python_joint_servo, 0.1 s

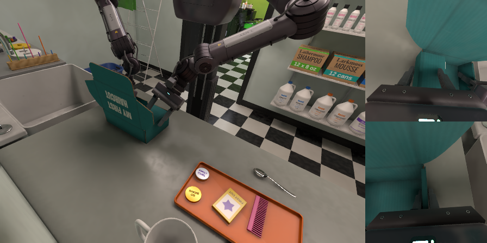R joints 63 31 -106 87 -32 -46 127, 535 -111 21, 54 -2 -84, 1 -100 3, 12. L joints 69 43 -110 102 -17 -36 130, 522 89 83, 58 -26 -78, 0 -95 32, 60. Torso joints 931. Base. Camera 914 422 475, -69 -37 -62, -53 84 9
right.servo_j([1.097, 0.538, -1.845, 1.512, -0.560, -0.807, 2.216])
right.gripper.move(0.012)
left.servo_j([1.200, 0.753, -1.918, 1.778, -0.290, -0.635, 2.270])
left.gripper.move(0.060)
torso.move(0.931)
base.move(0.000, 0.000, 0.000)

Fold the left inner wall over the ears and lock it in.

right.servo_j([1.079, 0.501, -1.889, 1.460, -0.475, -0.831, 2.194])
left.servo_j([1.201, 0.670, -1.941, 1.715, -0.353, -0.697, 2.285])
left.gripper.move(0.045)
